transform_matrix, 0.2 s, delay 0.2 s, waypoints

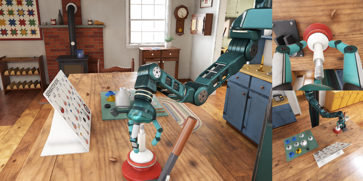R 322 545 120, 0 -1 -100, 10 -99 1, 71, tips 0 -44 152, 38 22 152, -38 22 153. Base. Camera 15 1136 525, 46 -83 -31, -87 -49 0
matrix: 0.995 0.104 -0.002 0.322 0.104 -0.994 -0.014 0.545 -0.004 0.013 -1.000 0.120; gripper: 0.071; thumb: 0.000 -0.044 0.152; index: 0.038 0.022 0.152; middle: -0.038 0.022 0.153
base: 0.000 0.000 0.000

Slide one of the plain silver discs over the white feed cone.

matrix: 0.996 0.094 -0.003 0.322 0.094 -0.996 -0.003 0.544 -0.003 0.002 -1.000 0.121; gripper: 0.076; thumb: 0.000 -0.046 0.152; index: 0.041 0.023 0.152; middle: -0.040 0.023 0.152
base: 0.000 0.000 -0.001
